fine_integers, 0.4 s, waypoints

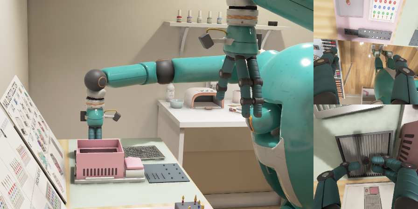R 590 -294 28, 1 -1 -100, 7 100 -1, 23, tips 0 -20 129, 12 20 130, -12 20 131. L 384 302 318, 0 0 -100, 0 -100 0, 126, tips 0 75 145, 12 -74 147, -12 -74 147. Base. Camera 746 1070 481, -25 -95 -21, -97 25 4
59021,-29436,2836,1052,31343,-200,2288,0,-2037,12931,1151,1957,13033,-1152,1965,13067,38351,30198,31768,31375,2,-4,12610,0,7514,14544,1151,-7405,14655,-1151,-7405,14655,0,0,0

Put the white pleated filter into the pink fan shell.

59021,-29444,1569,1059,31337,-195,2281,0,-2046,12929,1152,1901,13087,-1151,1992,13033,38337,30189,31779,31407,10,5,12610,0,7514,14544,1152,-7405,14655,-1151,-7405,14655,4,-47,-3
